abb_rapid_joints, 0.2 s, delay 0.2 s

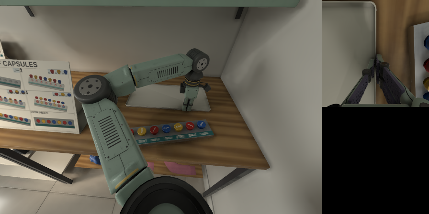R joints -46 104 79 108 73 95 25, 678 -80 824, 0 -1 -100, -100 -2 0, 3. Torso joints 514. Base. Head 6 45. Camera 237 9 1247, 71 8 -70, 11 -99 0
MoveAbsJ [-46.4,104.0,79.3,108.4,73.1,95.1,24.9], vmax, fine, tool0;
g_MoveTo 2.7;
Set_torso [514.0];
Set_base [0.0,0.0,0.0];
Set_head [6.0,44.5];

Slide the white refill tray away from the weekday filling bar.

MoveAbsJ [-47.3,103.2,80.6,100.7,75.1,96.3,33.5], vmax, fine, tool0;
g_MoveTo 0.3;
Set_base [0.0,0.1,0.0];
